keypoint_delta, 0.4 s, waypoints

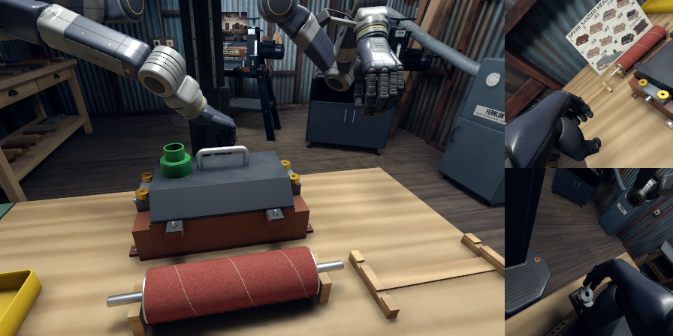R -91 286 595, -1 100 0, 74 1 67, 32, tips 15 23 124, 23 70 125, 6 70 125, -10 40 66, -22 39 59. L 241 160 567, 0 100 0, -4 0 100, 37, tips 14 -21 124, 21 -73 125, 4 -73 125, -12 -74 122, -28 -76 109. Base. Camera 397, 0 48 88, 100 0 0

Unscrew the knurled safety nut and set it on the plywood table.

R500501501482500520515500478t500500500i501501500m500500500r500500499l500500500 L500500499501500502502501502t500500500i500500500m500500500r500500500l500500500 B500500500
